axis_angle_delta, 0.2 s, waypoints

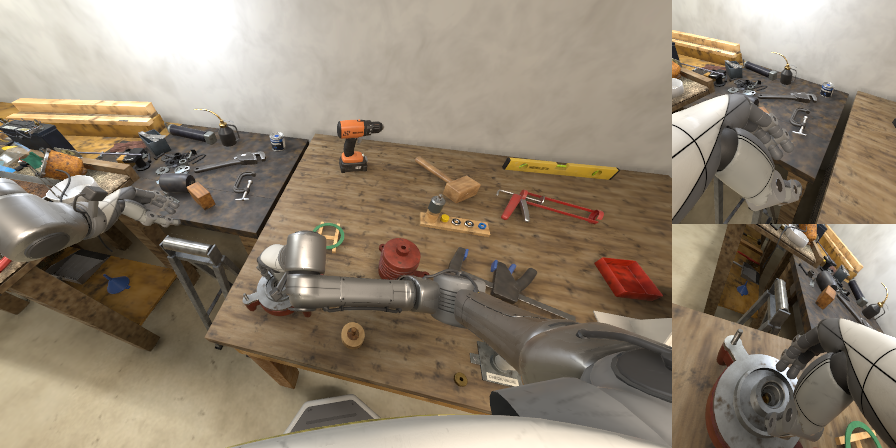R 467 100 94, 0 0 -100, 71 71 0, 51, tips 13 17 134, 26 84 136, 7 84 136, -11 44 71. L 580 322 266, 27 -58 -77, -91 -42 0, 34, tips 14 -26 134, 26 -76 135, 7 -76 136, -11 -43 71. Base. Camera 132 -8 689, 65 -9 -76, -14 -99 0

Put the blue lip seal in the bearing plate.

right position: 0.0 0.0 2.4; gripper: 4.9; thumb: 0.1 0.2 0.0; index: 0.0 0.0 0.0; middle: 0.0 0.1 0.0; ring: 0.0 0.0 0.0
left position: 0.0 0.0 0.0; gripper: 3.4; thumb: 0.0 0.0 0.0; index: 0.0 0.0 0.0; middle: 0.0 0.0 0.0; ring: 0.0 0.0 -0.1
